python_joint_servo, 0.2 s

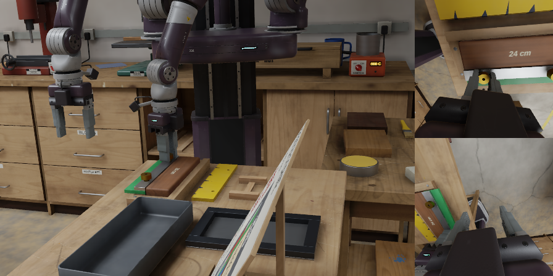R joints 28 37 34 81 0 28 -12, 427 -385 150, -1 0 -100, -27 -96 0, 70. L joints -51 61 26 65 0 28 110, 349 -166 55, 0 0 -100, 86 -51 0, 25. Torso joints 888. Base. Camera 1640 -26 478, -96 -3 -28, -1 100 -5
right.servo_j([0.487, 0.641, 0.601, 1.407, -0.004, 0.497, -0.213])
right.gripper.move(0.070)
left.servo_j([-0.888, 1.060, 0.460, 1.138, 0.001, 0.484, 1.926])
left.gripper.move(0.025)
torso.move(0.888)
base.move(0.000, 0.000, 0.000)

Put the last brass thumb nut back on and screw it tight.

right.servo_j([0.487, 0.635, 0.622, 1.390, -0.004, 0.499, -0.214])
left.servo_j([-0.890, 1.089, 0.411, 1.171, -0.003, 0.473, 1.460])
left.gripper.move(0.016)
torso.move(0.890)
